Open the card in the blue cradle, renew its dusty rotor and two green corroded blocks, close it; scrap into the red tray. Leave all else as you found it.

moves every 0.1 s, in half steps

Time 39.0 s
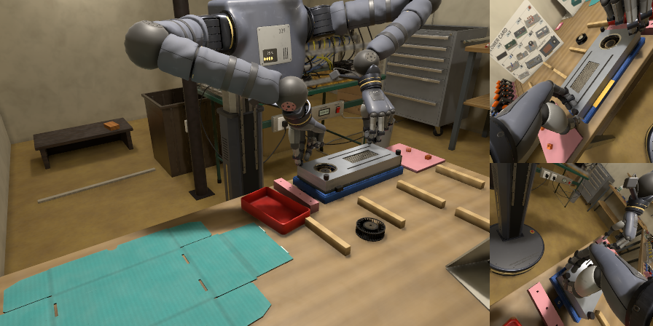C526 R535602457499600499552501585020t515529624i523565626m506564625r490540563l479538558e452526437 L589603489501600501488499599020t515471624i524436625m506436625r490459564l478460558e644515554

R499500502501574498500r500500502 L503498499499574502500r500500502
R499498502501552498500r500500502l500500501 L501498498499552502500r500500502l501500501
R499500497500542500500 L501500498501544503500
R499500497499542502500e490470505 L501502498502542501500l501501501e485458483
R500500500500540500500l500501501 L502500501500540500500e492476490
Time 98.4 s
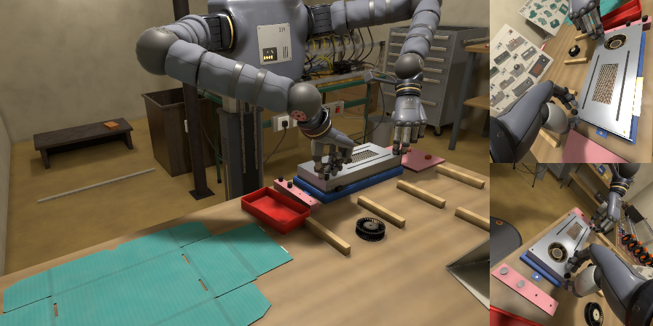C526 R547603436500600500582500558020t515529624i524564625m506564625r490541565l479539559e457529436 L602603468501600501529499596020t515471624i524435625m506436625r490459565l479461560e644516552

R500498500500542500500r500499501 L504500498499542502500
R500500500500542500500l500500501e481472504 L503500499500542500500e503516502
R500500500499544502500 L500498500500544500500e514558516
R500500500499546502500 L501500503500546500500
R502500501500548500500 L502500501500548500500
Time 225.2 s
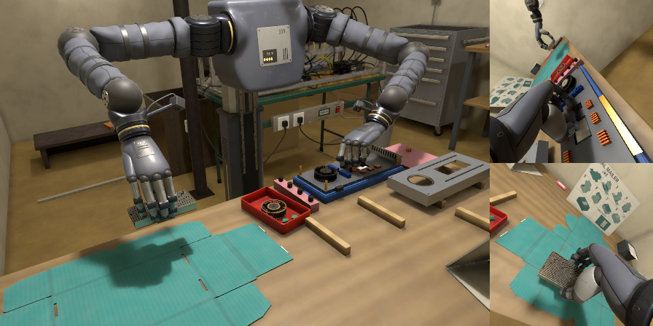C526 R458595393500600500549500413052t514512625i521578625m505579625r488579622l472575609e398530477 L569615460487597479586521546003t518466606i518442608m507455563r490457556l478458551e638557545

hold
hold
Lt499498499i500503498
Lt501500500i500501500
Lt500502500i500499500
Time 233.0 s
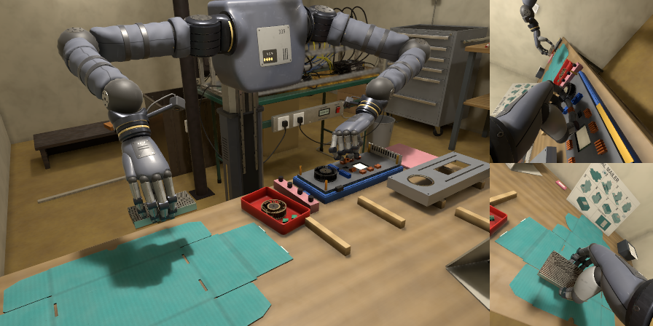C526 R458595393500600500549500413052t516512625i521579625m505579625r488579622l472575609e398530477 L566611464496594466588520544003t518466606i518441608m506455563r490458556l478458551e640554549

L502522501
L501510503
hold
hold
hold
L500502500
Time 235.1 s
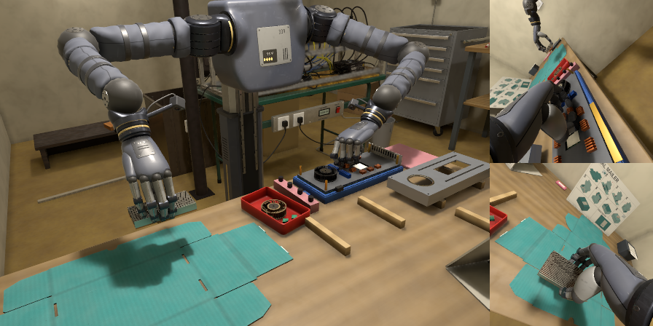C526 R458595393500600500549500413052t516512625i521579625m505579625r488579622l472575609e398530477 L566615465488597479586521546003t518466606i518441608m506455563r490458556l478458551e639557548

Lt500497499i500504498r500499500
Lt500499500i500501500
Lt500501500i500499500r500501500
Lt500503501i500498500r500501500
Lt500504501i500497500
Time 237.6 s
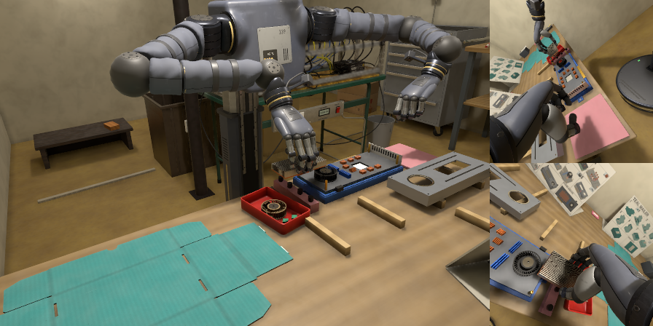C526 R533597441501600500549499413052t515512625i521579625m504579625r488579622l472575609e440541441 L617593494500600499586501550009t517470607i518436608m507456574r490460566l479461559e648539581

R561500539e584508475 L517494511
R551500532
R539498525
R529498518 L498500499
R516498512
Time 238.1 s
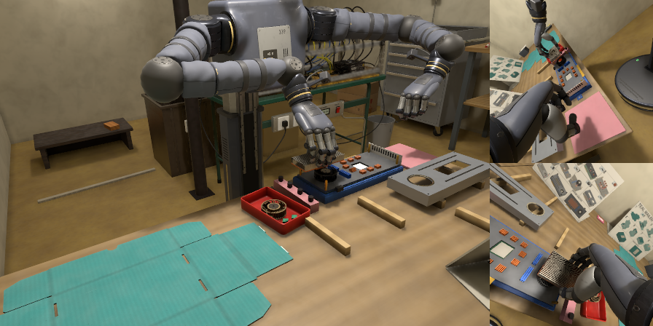C526 R545597448501600500549500413052t515512625i521579625m504579625r488579622l472575609e457544437 L619593495500600500586500550009t517470607i518436608m507456574r490460566l479461559e648538582

hold
hold
R498498499499500502500
hold
hold
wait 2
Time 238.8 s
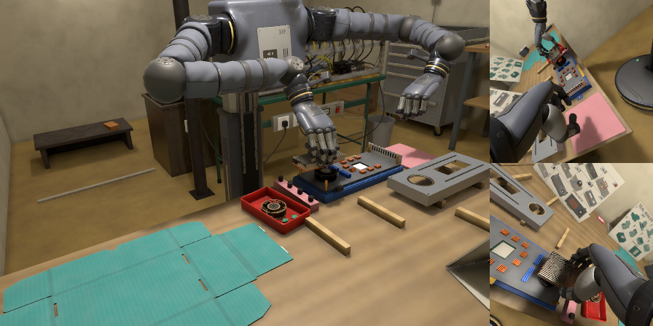C526 R545597448500600499549500413052t515512625i521579625m504579625r488579622l472575609e458544437 L619593495500600500586500550009t517470607i518436608m507456574r490460566l479461559e648538582

hold
R497498501
hold
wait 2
R479496484500480500500
R455496469500460500500
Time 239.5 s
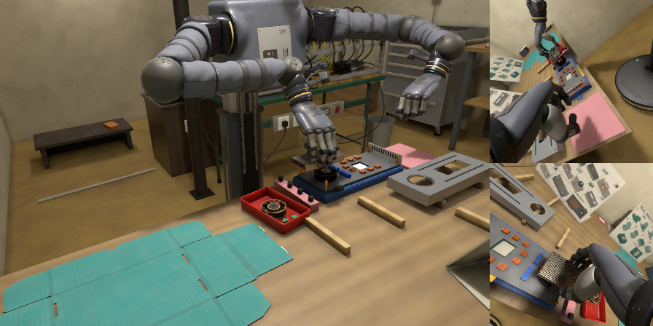C526 R544597448500600500551500414052t515512625i521579625m504579625r488579622l472575609e454543437 L619593495500600500586500550009t517470607i518436608m507456574r490460566l479461559e648538582

R434494455503446499500
R423494449503438499500e366460550
R426492446501436498500e385462555
R432492450499438497500e414464550
R439492454499444497500
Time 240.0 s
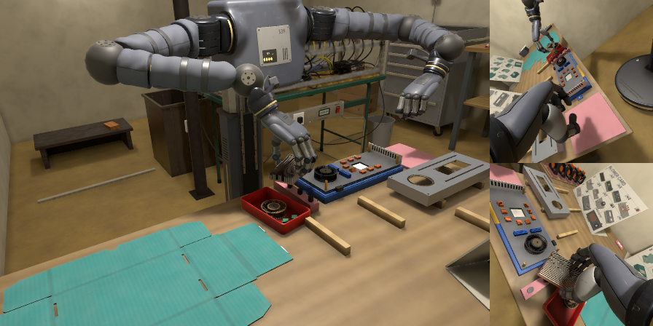C526 R526597435499600501588501452052t515512625i521579625m504579625r488579622l472575609e423534449 L619593494500600500586500550009t517470607i518436608m507456574r490460566l479461559e648538582

R444492457498450499500
R450494463500456500500
R457494470500462500500
R467494477500468500500
R476496482498476499500t502539490m500487496
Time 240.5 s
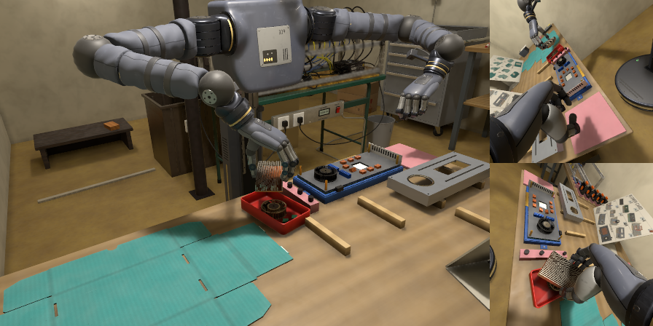C526 R513596425500600500600500491052t515512625i521579625m504579625r488579622l472575609e416533455 L619593494500600500586500550009t517470607i518436608m507456574r490460566l479461559e648538582

R486496491500486500500
hold
hold
hold
L475504484499500502500t500501500i499499500e501498477
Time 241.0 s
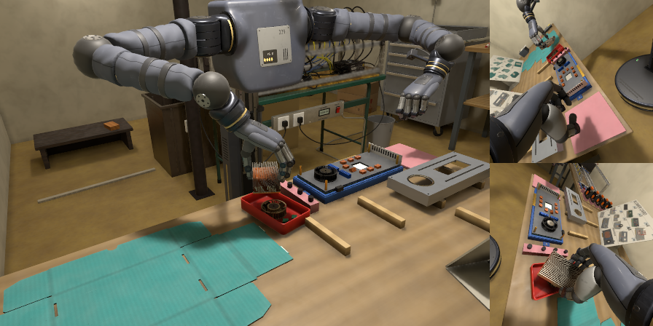C526 R510595423500600500600500500052t515512625i521579625m504579625r488579622l472575609e416533455 L619593494500600500586500550009t517470607i518436608m507456574r490460566l479461559e648538582

L445510463497500505500e501502458
L423514446495502508500
L409516438494500510500
L402518433494500510500
L401516432494500510500
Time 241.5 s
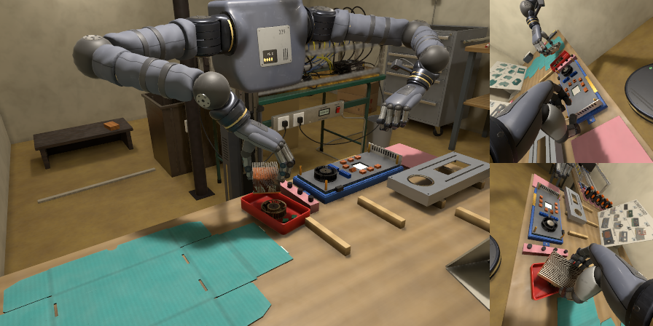C526 R510595423500600500600500500052t515512625i521579625m504579625r488579622l472575609e416533455 L601596482493600496586508550010t517471607i518435608m507456574r490460566l479461559e647542566

L404516434493500512500e481520422
L409516438494500510500
L419514444495500508500
L430516451495500508500
L445522463496500507500
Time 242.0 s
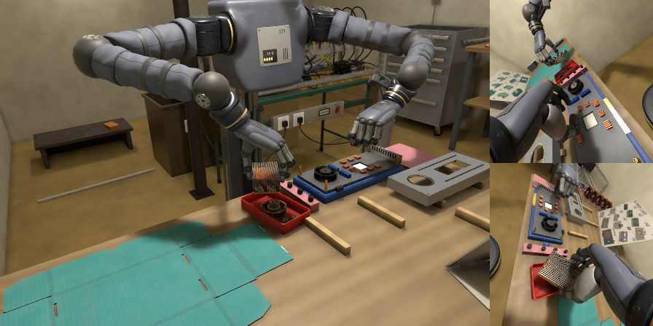C526 R510595423500600500600500500052t515512625i521579625m504579625r488579622l472575609e416533455 L574601463484598491585519549010t517471607i518435608m507456574r490460566l479461559e640549546

L461530475497498505500
L481534488496498502500
L495532497
L502518501
hold
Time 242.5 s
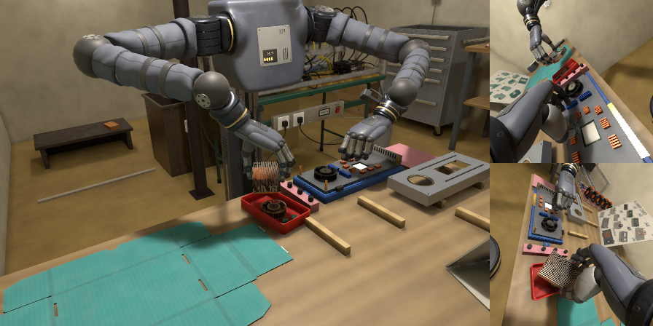C526 R510595423500600500600500500052t515512625i521579625m504579625r488579622l472575609e416533455 L569609459482598489584521549010t517471607i518435608m507456574r490460566l479461559e637554542

hold
hold
hold
L499508502483496489500e508490510
L500516504467494481500e515484521
L497518508461494480500
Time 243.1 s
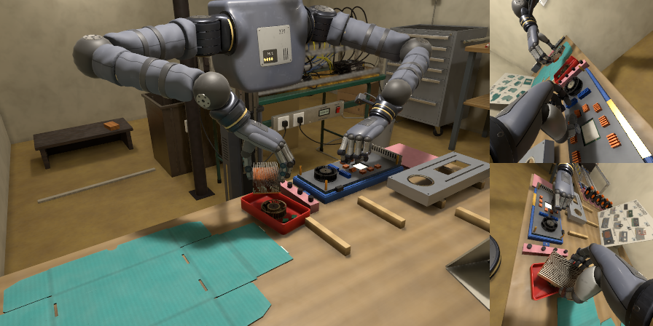C526 R510595423500600501600500500052t515512625i521579625m504579625r488579622l472575609e416533455 L569610459489597477585521549010t517471607i518435608m507456574r490460566l479461559e639553545

L495520508464494482500
L495518504475496487500
L499518502488498493500
L500512500
R500498500
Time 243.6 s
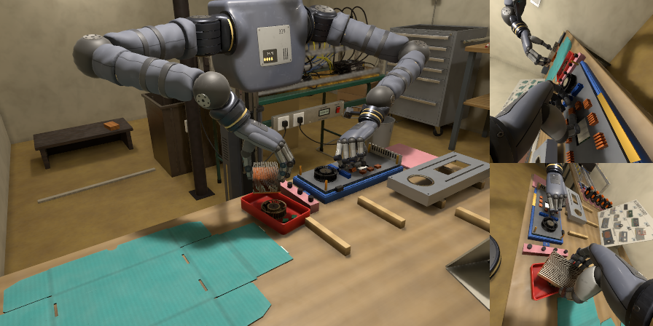C526 R510595423500600500600500500052t515512625i521579625m504579625r488579622l472575609e416532455 L569614459500591459585522547010t517470606i518435608m507456574r490460566l479461559e639556548

hold
hold
L502504501t501496500i501505500
hold
Lt501496501i501505500
L500504500i500505500
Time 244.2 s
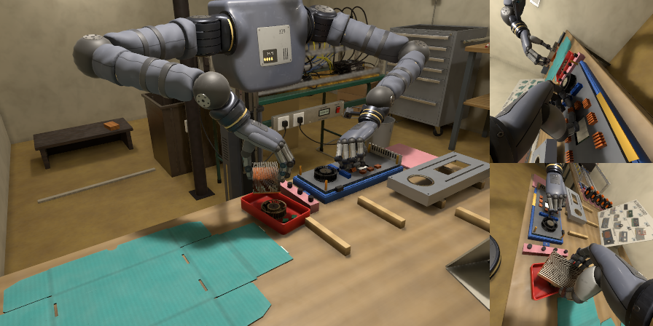C526 R510595423500600500600500500052t515512625i521579625m504579625r488579622l472575609e416533455 L569615459500591459586521547004t517467606i518440608m507456574r490460566l479461559e639556548

Li500505500
Lt501502500i500501499
Lt501500499i501503497m500500498r500500498l500499499
Lt501498498i501504496m500500497r500500497l501500497
Li501503498m500500497
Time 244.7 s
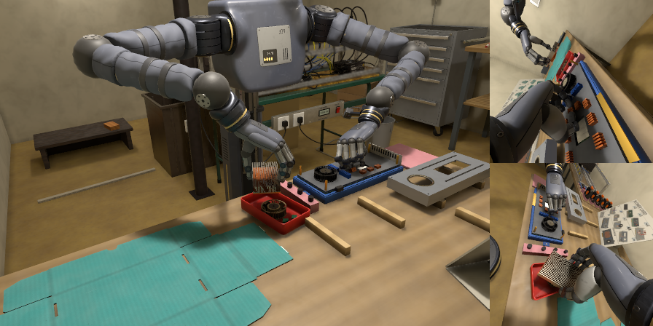C526 R510595423500600500600500500052t515512625i521579625m504579625r488579622l472575609e416533455 L569615459500591459586521547003t517466605i518441608m507456572r490460564l479461557e639556548

Lt501497499i501505498m500500497r500500497l501500497
Lm500500497r500500497
Lm500500497l500500498
Lm500500497r500500497l500500498
L500498500
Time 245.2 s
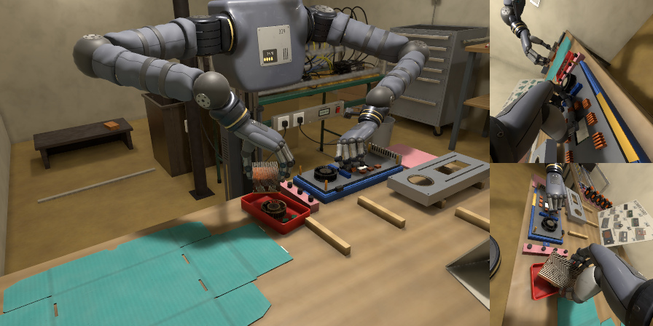C526 R510595423500600500600500500052t515512625i521579625m504579625r488579622l472575609e416533455 L569615459500591459586521547002t517466605i519441608m507456568r490460560l479461554e639556548

L500490500m500500497r500499497l500499498
L500484500502500504500t500498499m500500497
L500484500506504516500t500499500i500503499m500499498l500499499
L503490499508506521500m500500501r500499500l500499500
L505498496507504519500t500499499m500500502r500499501l500499501e501494498
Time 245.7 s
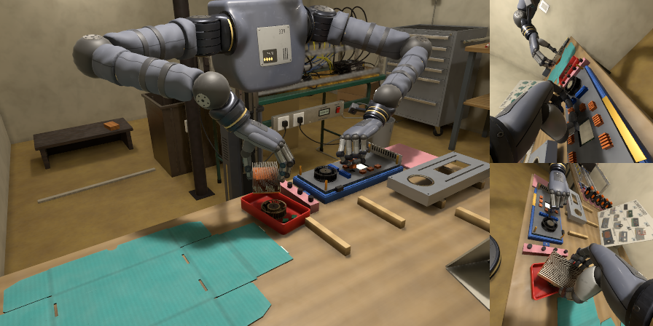C526 R510595423500600500600500500052t515512625i521579625m504579625r488579622l472575609e416533455 L569612459489592463584529546003t518467606i518442608m507456565r490459558l478459552e640552548

L501506498506504513500m500501503r500500502l500500502
hold
hold
hold
hold
L500502500
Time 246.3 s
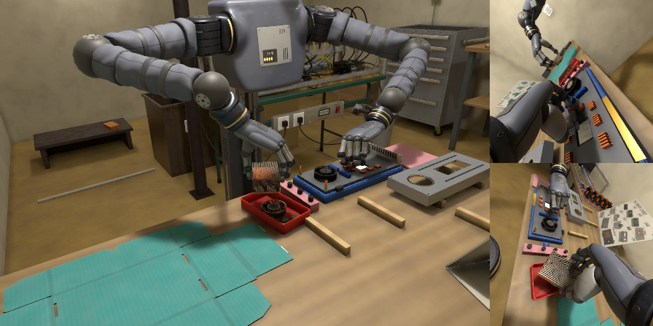C526 R510595423500600500600500500052t515512625i521579625m504579625r488579622l472575609e416532455 L569613459484592465583531545002t518467606i518442608m507456567r490459560l478460554e640554548

L500506500
L500506500
L499504502
L500504504
L500504507
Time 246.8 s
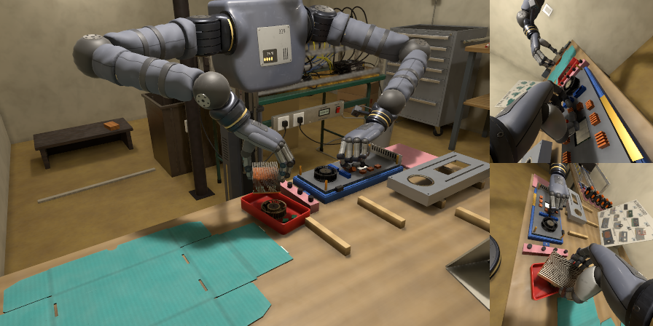C526 R510595423500600500600500500052t515512625i521579625m504579625r488579622l472575609e416532455 L568614459484592465583531545002t518467606i518442608m507456567r490459560l478460554e640554548

L500502507502500501500
L501500506503500502500
L501500503508500505500
L503502499514500509500
L502502497515500510500
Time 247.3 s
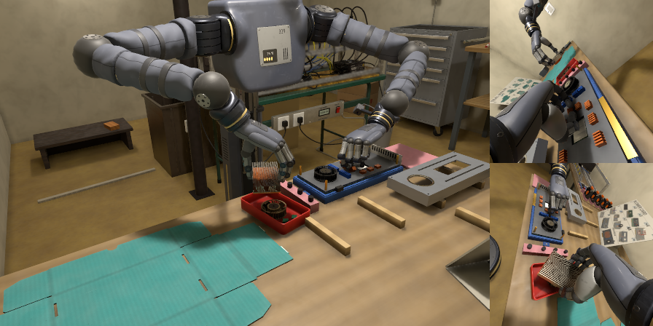C526 R510595423500600500600500500052t515512625i521579625m504579625r488579622l472575609e416532455 L569614460481594471582532547002t518466606i518442608m507456567r490459560l478460554e639556548

L502502497514500509500e495504490
L501502498508500505500
L502502501503500502500
hold
Lt499499499i501504497
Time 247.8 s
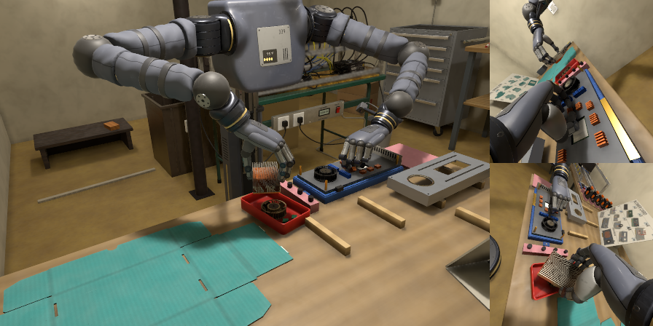C526 R510595423500600500600500500052t515512625i521579625m504579625r488579622l472575609e416533455 L569615460477595477581532550002t518466606i518441608m507456567r490459560l478460554e639556547

Li501504498
Lt500499500i500501500
L500500500t500501500i499499500
Lt500503501i499498500
Lt500505501i499496500
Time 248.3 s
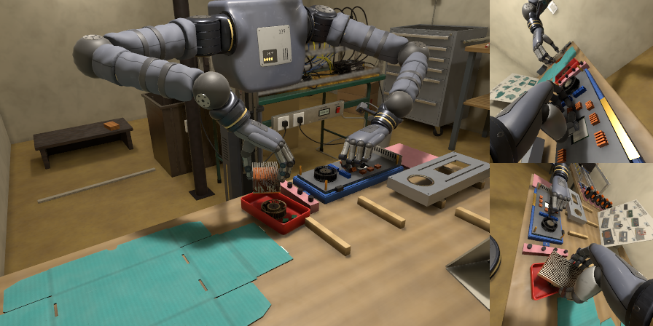C526 R510595423500600500600500500052t515512625i521579625m504579625r488579622l472575609e416533455 L569615460477595477581532550004t518467605i518440608m507456567r490459560l478460554e639556547

hold
Li500498500
hold
R505498503500504500500 Lt500503500
R521500516499518502500 L502496501
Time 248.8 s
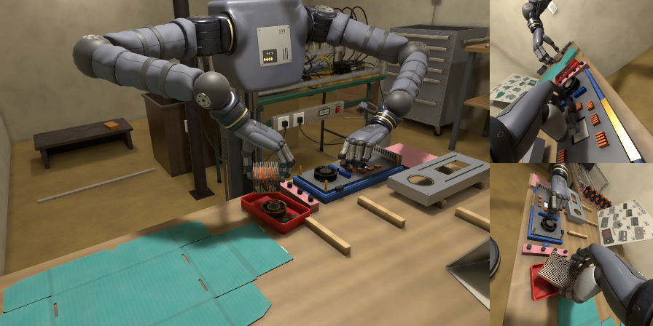C526 R511595423500600500600500497052t515512625i521579625m504579625r488579622l472575609e416533455 L569614460477595477581532550008t517469605i518437609m507456567r490459560l478460554e639556547

R540502530499534502500 L502486501t501504501
R553502540500544500500 L505468503
R556500543500548500500 L507454507500500500500t500499500i500499499m500500503r500500502l500500502
R558500544500552500500e539520472 L519450515502500497500t500497500m500500505r500501504l500500503
R563502547500556500500e559538464 L551458535507502493500t499497500m500500505r500501505
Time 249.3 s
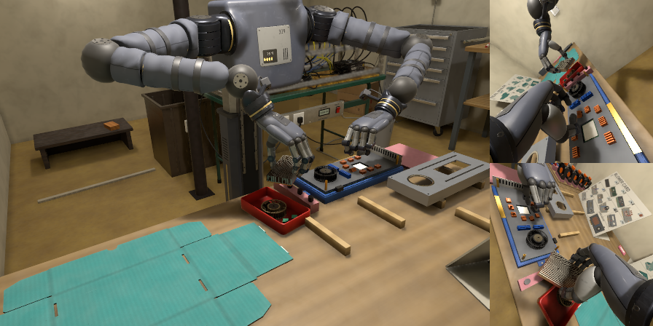C526 R525596434499600500590501456052t515512625i521579625m504579625r488579622l472575609e422534450 L572604463479595478582530550009t518470606i518436608m507457571r490459563l478460556e641551549

R569502548498560499500 L582468557512502489500m500500504r500501503
R566500545498558499500 L599474568513502487500r500500502l500500502e528458572
R560498540498550499500 L602476567513504487500e523456572
R547500534500542500500t500539490m500488497 L598476567513504487500r500500501l501501502
R537500528500536500500 L589476561514502485500
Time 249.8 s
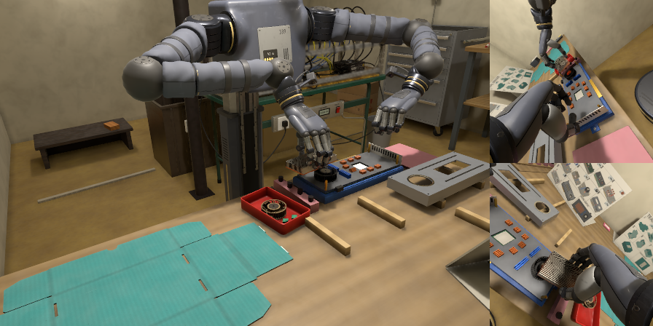C526 R540597445500600500563500422052t515512625i521579625m504579625r488579622l472575609e446544439 L596598479489599489585516550008t517469606i518436608m507457574r490460565l478460559e647541568

R529500521500528500500 L581480556513502487500
R523500517500520500500 L573484549511502490500
R512498510 L561486541510502492500
L550486534508502491500
R498498499500500500500 L538490526507500493500
